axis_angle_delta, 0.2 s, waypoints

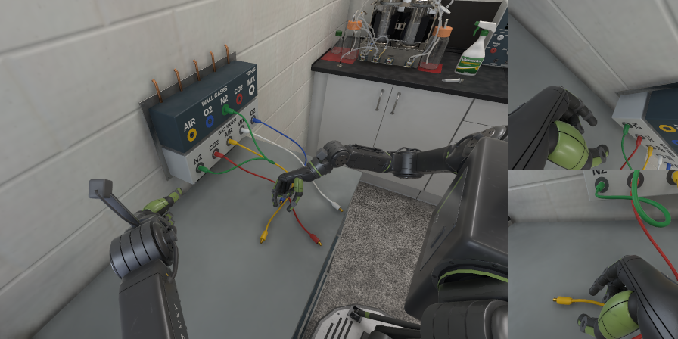R 454 -22 75, -13 73 -68, 99 13 -5, 17, tips 15 25 124, 15 69 125, 7 43 74, -10 40 66, -21 40 59. L 576 252 284, 32 -91 -26, -68 -42 60, 17, tips 15 -24 124, 15 -69 125, 7 -43 74, -10 -40 66, -21 -39 59. Base. Camera 191 441 694, 47 -59 -66, -80 -59 -4

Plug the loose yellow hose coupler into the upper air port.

right position: 1.0 3.5 -1.6; rotation: -0.22 -0.50 0.84 5.0; gripper: 1.7; thumb: 0.0 0.0 0.0; index: 0.0 0.0 0.0; middle: 0.0 0.0 0.0; ring: 0.0 0.0 -0.1; little: 0.0 0.0 0.0
left position: 0.0 0.0 0.0; thumb: 0.0 0.0 0.0; index: -0.1 0.0 0.0; middle: 0.0 0.0 0.0; ring: 0.0 0.0 -0.1; little: 0.0 0.0 0.0
base: 0.0 0.0 0.0
